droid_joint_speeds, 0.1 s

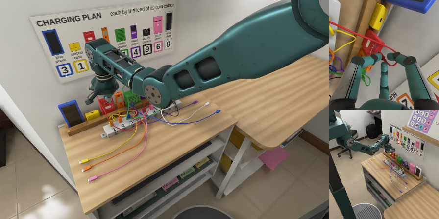R joints -18 40 62 0 -102 18, 659 161 139, 64 1 -76, 76 0 64, 15, tips 0 -16 153, 14 8 153, -14 8 153. Torso joints 763. Base. Camera 10 283 592, 61 -42 -67, -55 -83 1

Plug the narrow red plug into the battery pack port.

[0.00, 0.00, 0.00, 0.00, 0.00, 0.00, 1.00, 0.000, 0.000, 0.000, 0.008, 0.003, 0.009, -0.010, 0.009, 0.009, 0.000, 0.000, 0.000, 0.00]
